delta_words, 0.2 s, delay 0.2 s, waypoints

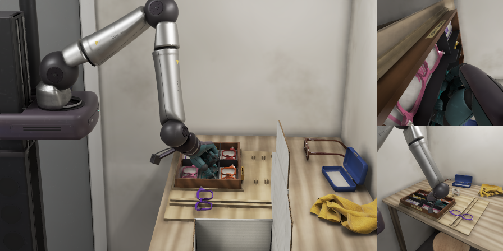R 74 709 1690, 60 80 -1, 5 -2 100, 9, tips 17 30 107, 18 63 109, 6 45 66, -10 42 59, -21 40 54. Base. Camera 731, 0 31 95, 100 1 0

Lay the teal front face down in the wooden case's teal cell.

R down 4 close 9t500502498i501495498m500499501r500501499l500500500 B500500500
